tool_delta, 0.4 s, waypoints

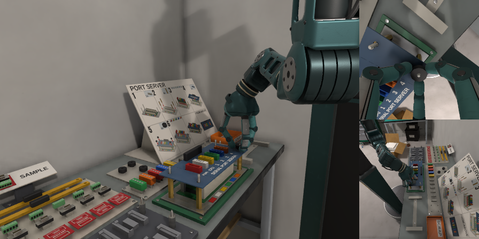R 173 230 652, 0 100 0, 86 0 -50, 26, tips 0 -22 152, 18 10 152, -18 11 151. Base. Camera 320, -1 22 98, 100 3 0

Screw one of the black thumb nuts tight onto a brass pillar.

R501499500500501407486t500507498i491495496m508495496 B500500500
